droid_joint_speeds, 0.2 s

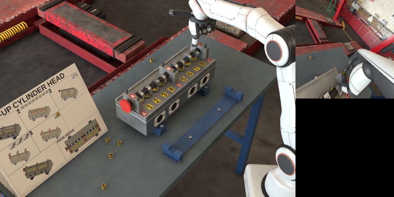R joints 57 21 84 -46 57 40, 373 -616 186, 0 0 -100, -12 -99 0, 3, tips 25 48 155, 26 82 157, 9 63 99, -14 58 88, -31 58 80. Torso joints 416. Base. Camera 478 805 1178, 5 -73 -68, -100 -7 0

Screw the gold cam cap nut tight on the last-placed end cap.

[0.00, 0.00, 0.00, 0.00, 0.00, 0.00, 0.94, -0.023, -0.003, 0.000, 0.019, 0.001, 0.002, 0.000, 0.000, 0.000, 0.000, 0.000, 0.000, 0.000, 0.000, 0.000, 0.000, 0.000, 0.000, 0.00]
